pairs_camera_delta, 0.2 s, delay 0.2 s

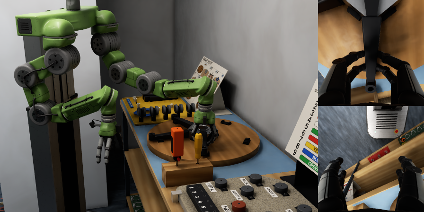R -207 202 1686, 1 95 32, 32 -30 90, 126, tips 18 -74 147, 18 74 147, -18 74 147, -18 -74 147. L 197 154 1754, 0 92 38, 99 4 -10, 24, tips 19 20 146, 18 -20 146, -18 -18 145, -18 19 145. Base. Camera 782, -1 -95 -32

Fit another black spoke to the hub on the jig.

R: position x=+0 y=+0 z=+0 rotation rx=+0.0 ry=+0.0 rz=+0.0 | L: position x=-1 y=+8 z=+2 rotation rx=+0.0 ry=+0.0 rz=-0.1 grip=-15 thumb thumb_x=+0 thumb_y=-31 thumb_z=-16 index index_x=+0 index_y=+42 index_z=-26 middle middle_x=+0 middle_y=+40 middle_z=-24 ring ring_x=+0 ring_y=-39 ring_z=-23
